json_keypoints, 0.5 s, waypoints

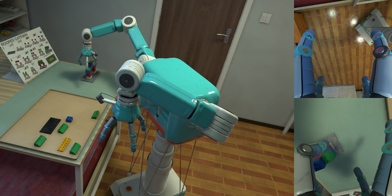R 293 -672 924, -1 1 -100, 96 -30 -1, 72, tips 0 -43 123, 92 0 112, 0 43 123, -91 0 113. L 451 314 1180, 0 1 -100, 1 -100 -1, 126, tips 0 73 123, 73 0 123, 0 -73 123, -73 0 123. Base. Camera 709 817 1702, -45 -70 -55, -88 46 14
{"right": {"points": [293.8, -672.8, 1044.0, 249.1, -658.3, 924.3, 337.2, -685.5, 923.7], "thumb": [0.0, -43.0, 123.2], "index": [91.8, 0.0, 111.8], "middle": [0.0, 42.6, 122.9], "ring": [-90.9, 0.0, 113.2]}, "left": {"points": [450.5, 313.7, 1299.5, 451.6, 241.3, 1179.2, 450.2, 387.4, 1179.9], "thumb": [0.0, 72.7, 123.1], "index": [72.8, 0.0, 123.1], "middle": [0.0, -72.8, 123.1], "ring": [-72.8, 0.0, 123.1]}, "base": [0.0, 0.0, 0.000]}

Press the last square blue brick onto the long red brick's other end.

{"right": {"points": [385.8, -511.2, 1019.4, 339.2, -519.0, 899.7, 430.2, -499.8, 899.2], "thumb": [0.0, -43.2, 123.2], "index": [96.0, 0.0, 109.0], "middle": [0.0, 43.1, 122.8], "ring": [-96.4, 0.0, 108.1]}, "left": {"points": [450.6, 313.6, 1299.5, 451.7, 241.1, 1179.1, 450.3, 387.2, 1179.8]}, "base": [-0.3, -0.1, 0.000]}
